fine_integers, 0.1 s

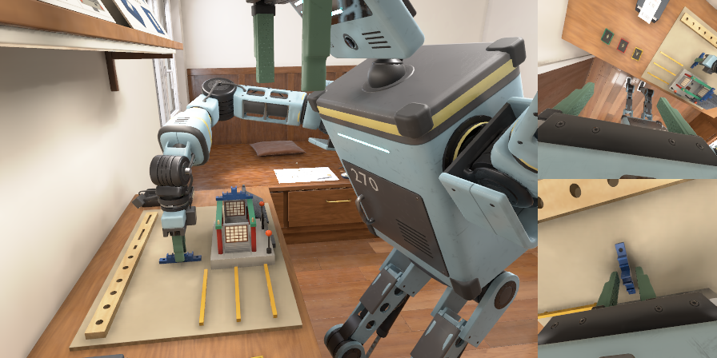R 531 -188 33, 0 0 -100, -25 -97 0, 29. L 438 229 460, 0 0 -100, 0 -100 0, 110. Base. Camera 592 573 478, -34 -88 -34, -93 37 -2
53082,-18783,3328,31135,-3995,3,2931,43800,22912,45957,31403,2,28,11000,0,0,0

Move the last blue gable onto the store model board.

53167,-18731,4328,31129,-4007,11,2931,43812,22902,45952,31405,1,27,11000,-8,-8,0
